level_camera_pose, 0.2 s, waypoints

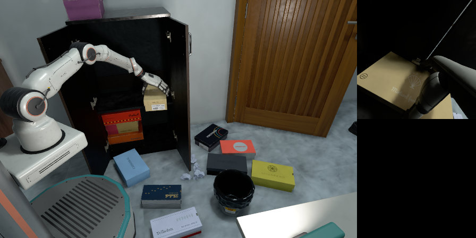R -207 736 1447, -2 98 17, 99 0 11, 136, tips 21 -20 172, 30 155 172, 6 153 176, -17 153 172, -40 153 142. Base. Camera 1315, -3 56 83, 100 5 0
R448684612498598517599500511136t500500500i500500500m500500500r500500500l500500500 B500500500

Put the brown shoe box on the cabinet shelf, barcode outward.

R448685616498598519599500511136t494520503i500487504m500485502r501492502l499500500 B500501500
